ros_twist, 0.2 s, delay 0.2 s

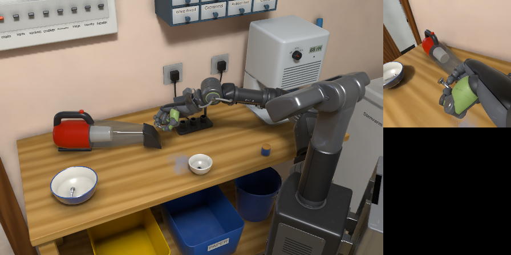R 557 -154 1021, 18 67 -72, 91 -39 -14, 4, tips 18 36 96, 22 62 96, 7 50 63, -12 47 57, -26 45 52. Camera 25 653 1722, 37 -72 -58, -89 -46 1

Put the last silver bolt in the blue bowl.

twist: {linear: {x: 0.111, y: 0.182, z: -0.036}, angular: {x: -0.47, y: -0.25, z: 0.43}}
gripper: {position: 0.000}
thumb: {thumb_x: 0.000, thumb_y: 0.000, thumb_z: 0.000}
index: {index_x: 0.000, index_y: 0.000, index_z: 0.000}
middle: {middle_x: 0.000, middle_y: 0.000, middle_z: 0.000}
ring: {ring_x: 0.000, ring_y: 0.000, ring_z: 0.000}
little: {little_x: 0.000, little_y: 0.000, little_z: 0.000}
